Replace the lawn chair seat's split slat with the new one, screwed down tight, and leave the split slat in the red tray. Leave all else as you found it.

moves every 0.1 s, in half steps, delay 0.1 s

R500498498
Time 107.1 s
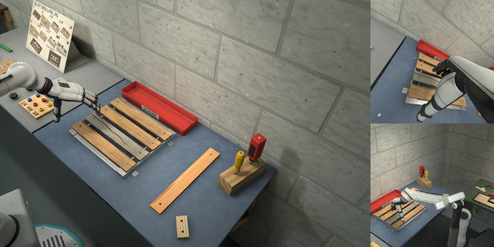C545 R391718481500600501584499554136t521485675i530648677m506649678r482650673l460647646e320655366

R500496498
R500490498e500490500
R500480498e500480500
R500470498e500470500
R500464498e500464500
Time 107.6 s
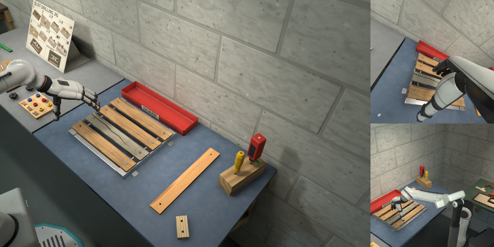C545 R391715481500600501584500554136t521485675i530648677m506649678r482650673l460647646e320653366

R500454498e500460500
R498448498e500460500
R500448498e500460500
R500456498e500460500
R500462498e500460500
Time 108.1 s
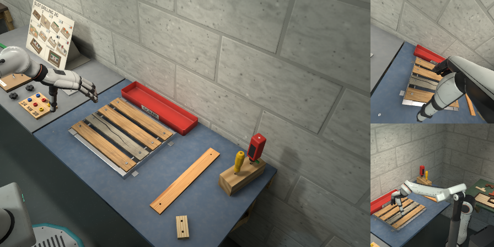C545 R391702481500600501584499555136t521485675i530648677m506649678r482650673l460647646e320642366

R500460500e500460500
R500460500e500460500
R500460498e500460500
R500460498e500460500
R500460498e500460500
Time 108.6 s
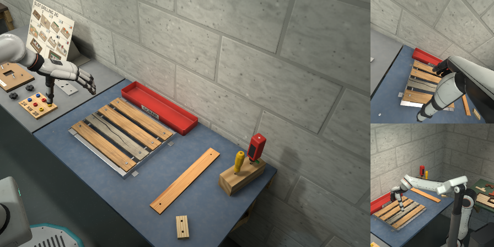C545 R391692481500600501584500555136t521485675i530648677m506649678r482650673l460647646e320631366

R500460498e500460500
R500460498e500460500
R500458498e500460500
R500460498e500460500
R500458498e500460500
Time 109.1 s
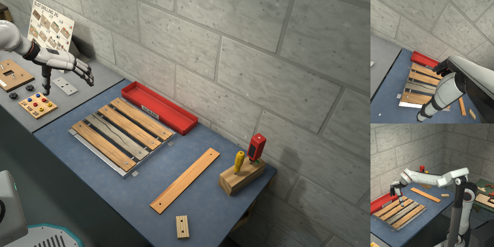C545 R391680482500600501584500554136t521485675i530648677m506649678r482650673l460647646e320620366

R500458498e500460500
R500456498e500458498
R499460496e500458498
R498462498e500460500
R500460498e500460500
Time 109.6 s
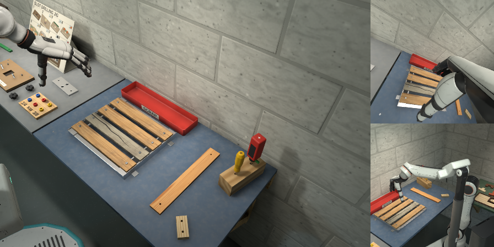C545 R391669481500600501584500554136t521485675i530648677m506649678r482650673l460647646e320609366

R500458498e500460500
R500456498e500460500
R500458498e500460500
R500466498e500460500
R500476498e500464500
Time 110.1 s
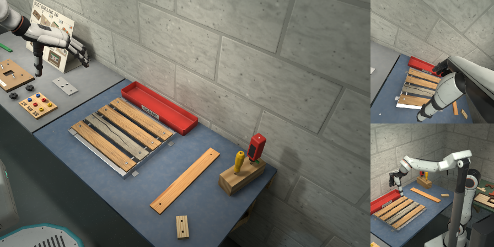C545 R391657481500600501584500554136t521485675i530648677m506649678r482650673l460647646e320595366

R500486498e500478500
hold
hold
hold
hold
hold
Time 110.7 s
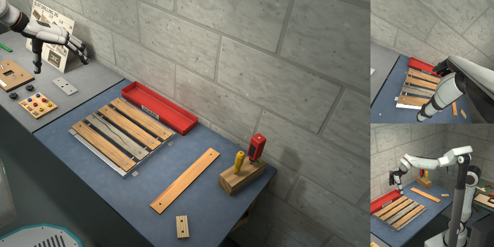C545 R391656482500600501584500554136t521485675i530648677m506649678r482650673l460647646e320593366

B500499500
B503494500
B506485500
B510475500
B513466500
B517459500
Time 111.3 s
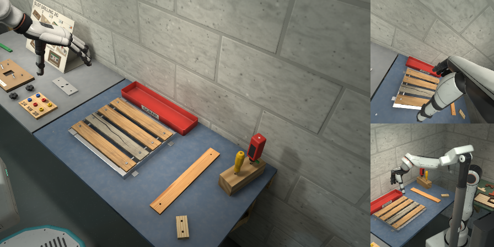C545 R396656478501600500584499554136t521484675i530648677m506649678r482650673l460647646e326593362

B519453499
B522447499
B523443500
B524440500
B525437500
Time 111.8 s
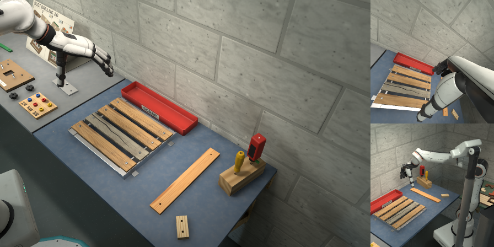C545 R420656461500600501584499554136t521484675i530648677m506649678r482650673l460647646e349593346

B525438500
B524441499
B523444499
B521447500
B519454500
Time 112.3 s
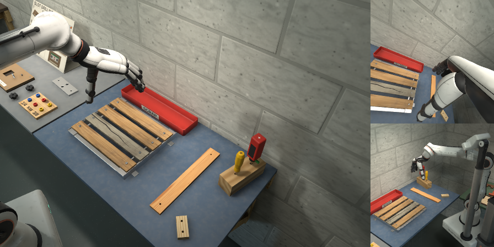C545 R450656440500600501584500554136t521484675i530648677m506649678r482650673l460647646e379593325

B517460500
B513468500
B509477500
B505486500
hold
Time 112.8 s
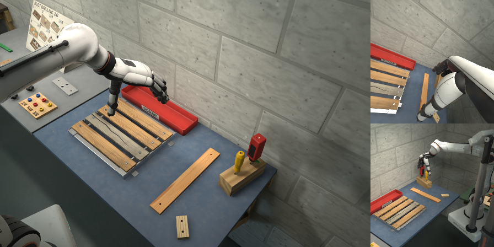C545 R469656428500600501584500554136t521484675i530648677m506649678r482650673l460647646e397593313

hold
hold
hold
hold
R508498500498490491500t500503501i500497501m500497500r500497500l500498501
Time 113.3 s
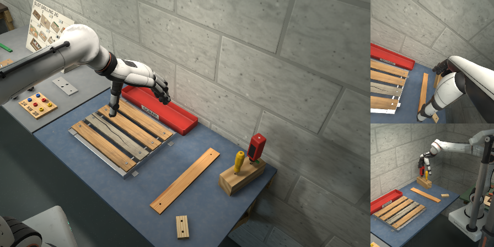C545 R469656427500600501584499554136t521484675i530648677m506649678r482650673l460647646e398593312

R516498503493480482500t500508501i500492501m500491500r500491500l500494503
R521500506491470474500t500512501i500489501m500488500r500488500l500492504
R529502510488462467500t500511500i500489500m500488500r500488500
R536500512484456460500t500511500i500490500m500488500r500488500
R545502511481452453500t500512500i500489500m500488500r500488500l500496502
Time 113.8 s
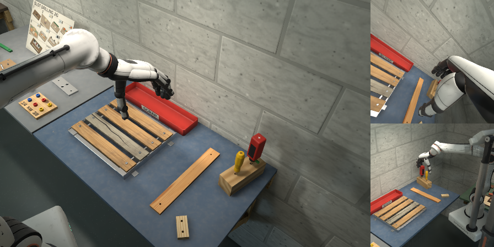C545 R475656429520598495569490572118t521497677i530636678m506636678r482637673l460639650e398593312

R549504512479450453500t500513500i500489500m500488500r500488500
R553506511477450452500t500512500i500490500m500488500r500488500l501495502
R563508513478450450500t500511500i500489500m500488500r500488500l501493503
R573514513479452453500t500510500i500489500m500488500r500488500l501493503
R587518514482460459500t500509500i500490500m500495500r500495500l500489502
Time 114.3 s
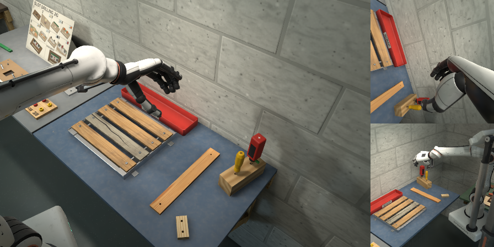C545 R491656433563577495522488597080t521516677i530618678m506616678r482616673l461632653e398593313

R603520513488472467500t500502500i500495500m500496500r500496500l500489501
R614522509492484478500t500502500i500497500l500489500
R613522505497494487500i500497500m500499500l500491500
R613522505496502491500t501512499i500492499m500497500
R616524504491508494500t500500499i500500499m500499500l500498500
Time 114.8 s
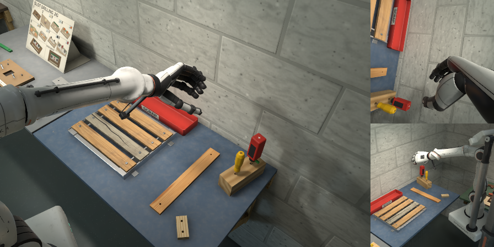C545 R520661437581558502498499600064t521523677i530608678m506609678r482609673l461614655e407592326

R618524502486514499500t500499500i500503500l500499500
R616524500487518505500m500501500
R609522496495528515500
R600524490503538525500
R587522485514546533500
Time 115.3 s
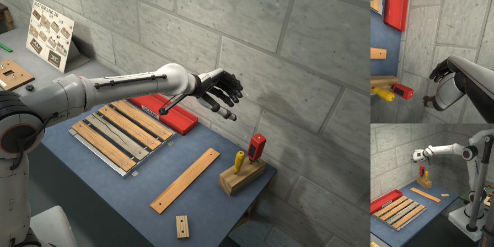C545 R551669437577562483513510599061t522525676i530608678m506608678r482609673l461611655e428599345

R573520484524550540500
R562518484531552539500
R559518484537552540500
R554518485539546539500
R552518484539544537500
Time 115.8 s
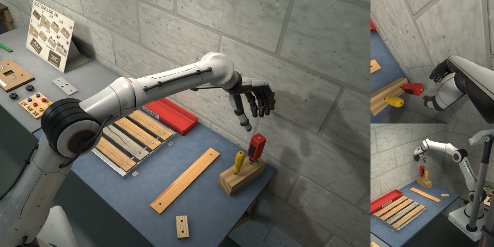C545 R569678433530592476559502581061t522525676i530608678m506608678r482609673l461611655e453618357

R544520485534538532500
R535518487529530526500
R527522489523522519500
R516524491514514509500
R505516495507506504500
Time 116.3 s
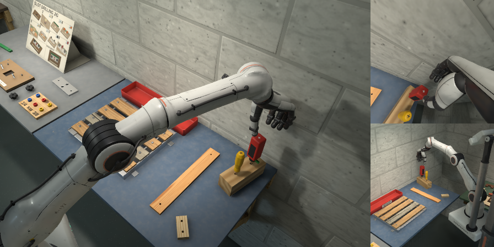C545 R578684431501600497579501562061t522525676i530608678m506608678r482609673l461611655e465629357

hold
R498498500500500498500
hold
R498498498
hold
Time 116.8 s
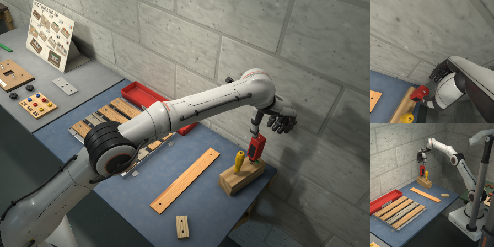C545 R579686431500600500580500559061t522525676i530608678m506608678r482609673l461611655e465629356

hold
R496496497
hold
hold
R498498498
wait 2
R488512498
R478528498
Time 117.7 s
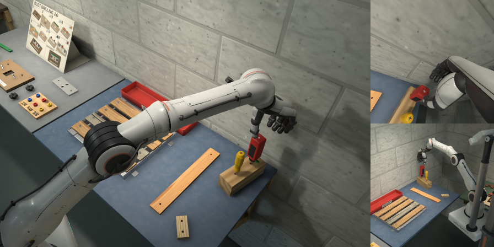C545 R579686431500600500580500560061t522525676i530608678m506608678r482609673l461611655e465629356

R482544496
R495552497
R498560498
R498556498
R496546497
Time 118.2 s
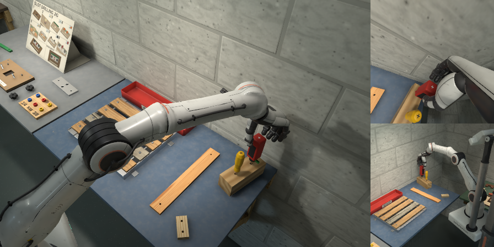C545 R576698431500600500580500560061t522525676i530608678m506608678r482609673l461611655e463626355

R498532498
R498516498
hold
hold
hold
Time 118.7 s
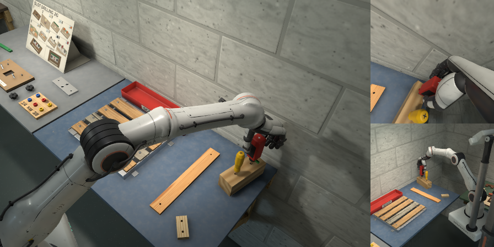C545 R576707431500600500580500560061t522525676i530608678m506608678r482609673l461611655e463627356

Rt500503500i500497500m500497500r500497500l500499500
Rt500505500i500495500m500495500r500495500l500497500
Ri500495500m500495500r500495500l500496500
Rt500504500i500495500m500495500r500495500
Rt500504500i500495500m500495500r500495500l500496500
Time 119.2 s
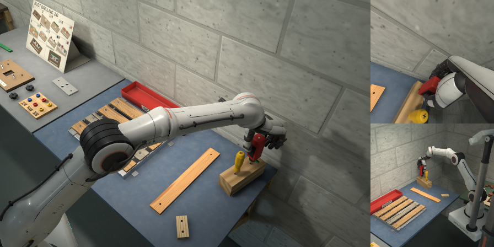C545 R576706431500600500580500559052t522530676i530603678m506603678r482603673l461608655e463627356

Ri500495500m500495500r500495500l500496500
Rt499503500i500495500m500495500r500495500l500496500
Rt499504500i500495500m500495500r500495500l500496500
Rt500504500i500495500m500495500r500495500l500496500
Rt501500500i500499500m500499500r500494500l500495500
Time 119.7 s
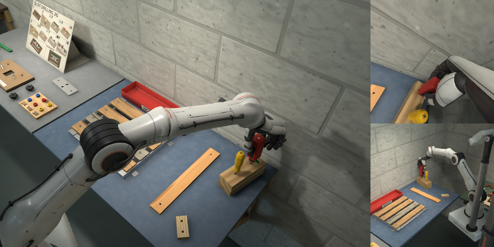C545 R576706431500600500580500559040t521534677i530595678m506596678r482595673l461602655e463627356

Rt501513497i500493498m500497498l500492500
Rt502528492i500487496m500494497
R498494498t503537488i499481494m500491496
R498480498t503535489m500490497
R498462498i499479494m500488496r500499500l500498500
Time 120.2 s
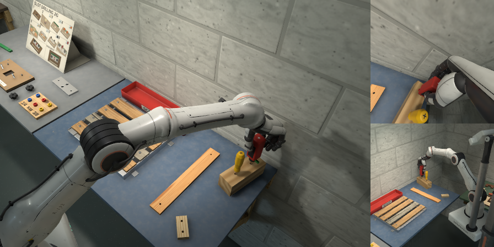C545 R576706431500600500580500559036t521538676i530595678m506596678r482590673l461593655e463627356

R498442498
R498430498
R498428500
R496436501
R480452510500502500500
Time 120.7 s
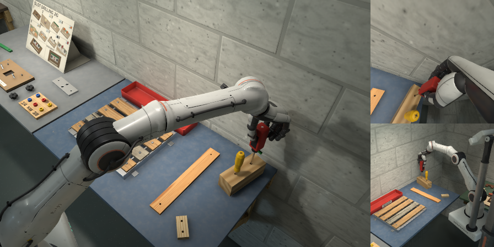C545 R576690431500600500580500559036t521538676i529595678m505596678r482589673l461591655e462625355

R458466518500504500500
R436480525500504500500
R418488530500506500500
R405494527498506500500
R392494527498506502500
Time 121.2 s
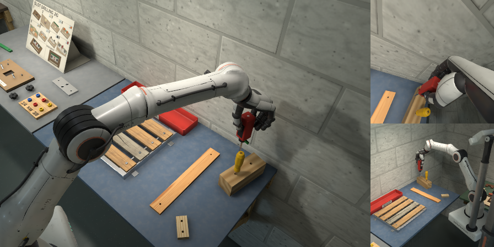C545 R560685437500600501583499556036t522538676i529595678m505596678r482589673l461591655e453616355

R385494523498506502500
R383496521500504502500
R386498517500502502500
R387500513498502502500
R387500513
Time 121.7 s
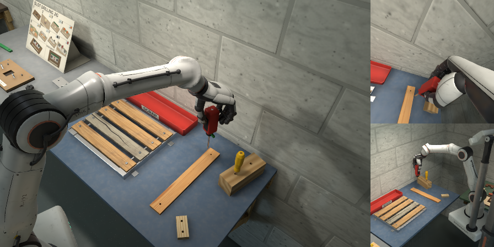C545 R526685444501600501586499551036t521538676i529595678m505596678r482589673l461591655e430601349

R383502513
R386502509500498502500
R386504507500496502500
R385506505
R387508503497496504500
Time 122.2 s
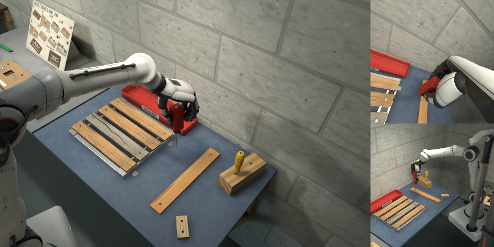C545 R497686448501600501585498552036t522538676i529595678m505596678r482589673l461591655e417596342

R387506501497494504500
R393504502499492504500
R408502501500492502500t502533489m501488496
R425504499498494502500
R445506499499496504500
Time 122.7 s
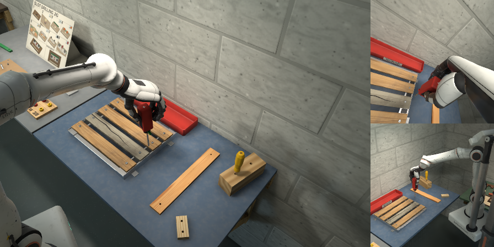C545 R468689449502600501582498557036t521538676i530595678m506596678r482589673l461591655e408593334

R464510499499496504500
R478510498
R486510499500498502500
R494506499
R498506498
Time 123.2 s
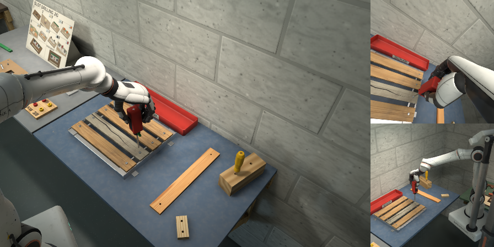C545 R460692449500600500581500559036t521538676i530595678m506596678r482589673l461591655e406593333

R499502496
R499502496
hold
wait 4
R503496496
hold
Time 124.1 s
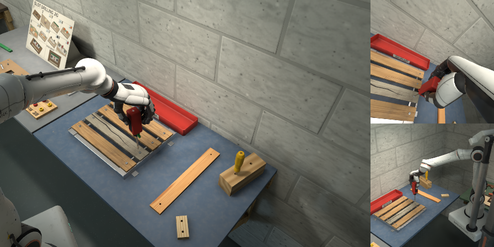C545 R460694449500600500581500559036t521538676i530595678m506596678r482589673l461591655e407593333

hold
hold
R505502495
R507510493
R505512495
R503508496
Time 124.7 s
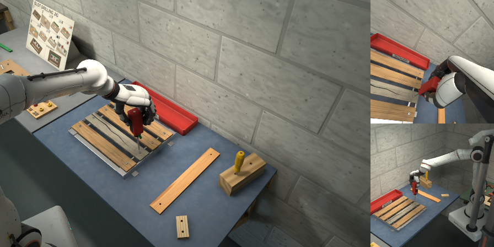C545 R461696449500600500581500559036t521538676i530595678m506596678r482589673l461591655e407593334

R500506498
R500506498
R498506498
R499508496
R501510496
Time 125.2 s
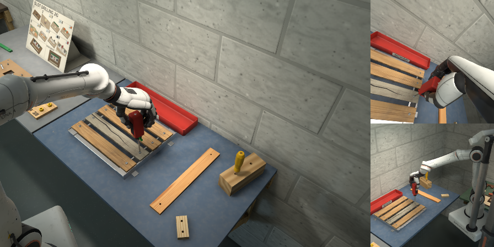C545 R461698449500600500581500559036t521538676i530595678m506596678r482589673l461591655e407593335

R501512496
R501514496
R499514494
Rt502532490i499478493
hold
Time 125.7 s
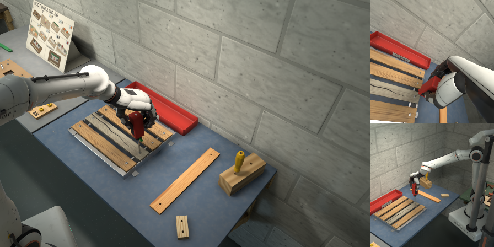C545 R462699449500600501581500559035t521539676i530595678m506596678r482589673l461591655e408594336

hold
hold
R501514496
hold
R501516494
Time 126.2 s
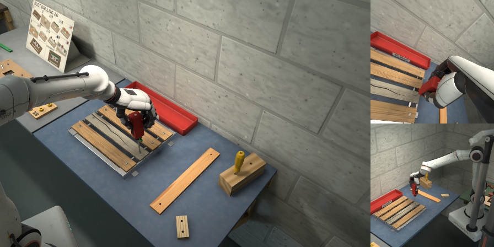C545 R462699449500600501581500559035t521539676i529595678m506596678r482589673l461591655e408594336

hold
R499516494
hold
hold
hold
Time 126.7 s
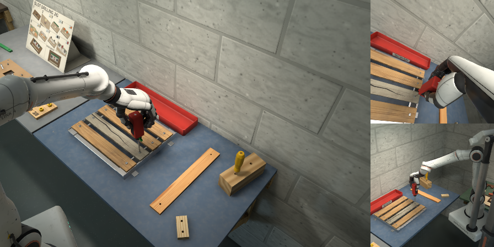C545 R461699449500600501581500559035t521539676i529595678m506596678r482589673l461591655e407594336

hold
Rt504534489i500479494m500489497
R501518494
hold
R499518494
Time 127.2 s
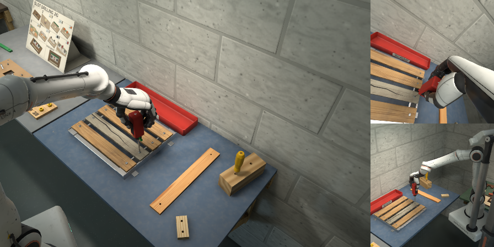C545 R462698449500600501581500559035t521539676i530595678m505596678r482589673l461591655e407594336

R499518494
hold
R501518494
hold
hold
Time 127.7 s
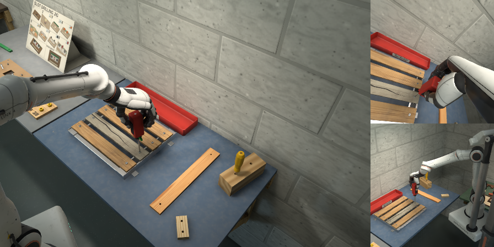C545 R462698449500600501581499559035t521539676i530595678m505596678r482589673l461591655e407594335

R499518494
hold
hold
hold
hold
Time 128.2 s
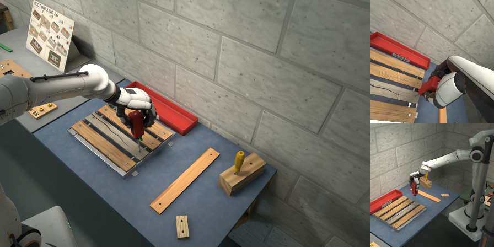C545 R462698449500600501581499559035t521539676i530595678m505596678r482589673l461591655e407594335

hold
R499506494
R499492494
R501476496
R498460502
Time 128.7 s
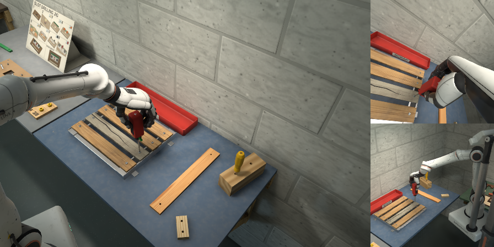C545 R461698449500600500581500559036t521539676i530595678m505596678r482589673l461591655e407594335

R485460513500498500500
R470474528
R451486547500496500500
R438494561
R424494572
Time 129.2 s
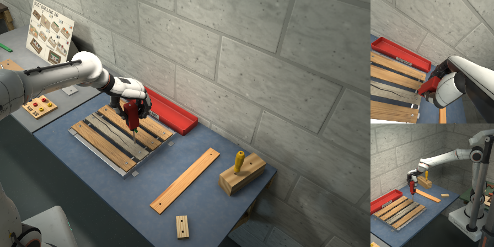C545 R455691455500600500580500560036t521539676i530595678m505596678r482589673l461591655e407594337

R417492577500500500500
R412492578500502498500
R413496574500504500500
R414498572502504500500
R412498572502504500500
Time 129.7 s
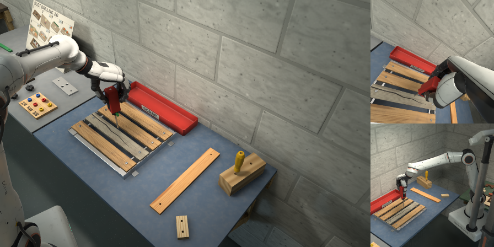C545 R433690477501600499581500559036t521539676i530595678m505596678r482589673l461591655e404599354

R412500568
R414502562
R426500550
R439498540502498500500
R455498528502496500500
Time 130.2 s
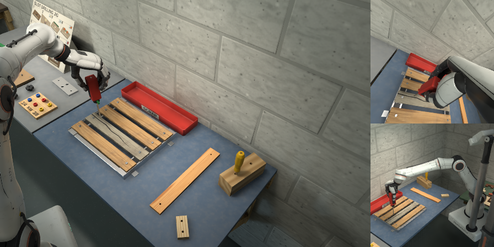C545 R409691496501600499582500557036t521539676i530595678m505596678r482589673l461591655e396609372

R468502518
R481504510
R487506505500498500500
R494504501
R496504499
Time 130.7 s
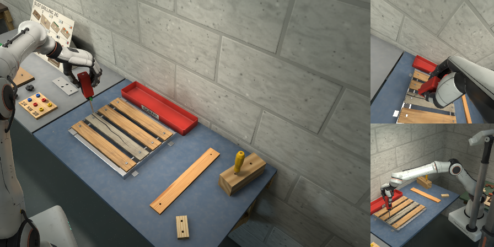C545 R401692501502600499581499559036t521539676i530595678m505596678r482589673l461591655e393613377

R500502498m501488496
hold
R501498496502500500500
hold
hold
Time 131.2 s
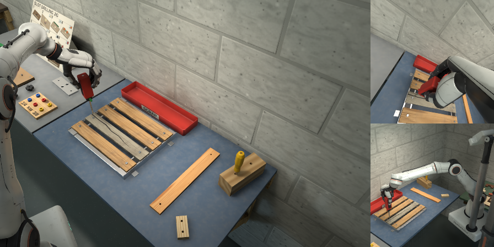C545 R400694502501600499581499559036t521539676i530595678m506596678r482589673l461591655e393613377

hold
R497502495
R496508491
R498510491
R499508496
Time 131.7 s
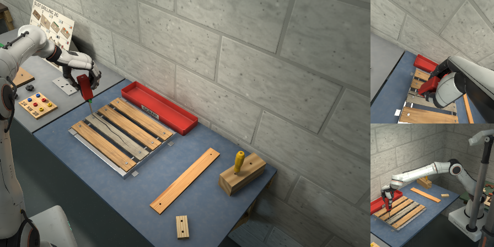C545 R400695501501600500581499559036t521539676i530595678m506596678r482589673l461591655e392613377

R500508498
R500506498
R501506496
R501508496
R501512496
